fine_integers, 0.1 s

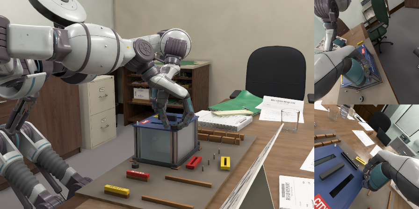R 724 -113 914, -1 -2 -100, 95 30 -2, 27, tips 21 34 153, 34 82 155, 9 81 154. L 589 78 916, -1 1 -100, -10 99 1, 27, tips 22 -34 153, 34 -82 155, 9 -81 155. Base. Camera 1177 -1154 1223, -43 88 -21, 90 44 -1
72386,-11313,91404,18518,25333,-349,2696,2112,3425,15315,3351,8190,15483,919,8131,15409,58873,7826,91552,1582,-31325,-170,2713,2197,-3405,15341,3401,-8174,15479,878,-8141,15453,0,0,0

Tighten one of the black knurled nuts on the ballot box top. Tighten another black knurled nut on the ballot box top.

72494,-11385,91503,14358,27981,-116,2702,2037,3411,15322,3351,8197,15481,920,8139,15406,58785,7809,91652,6477,-30756,-12,2706,2097,-3405,15341,3402,-8211,15476,876,-8123,15448,-17,1,0
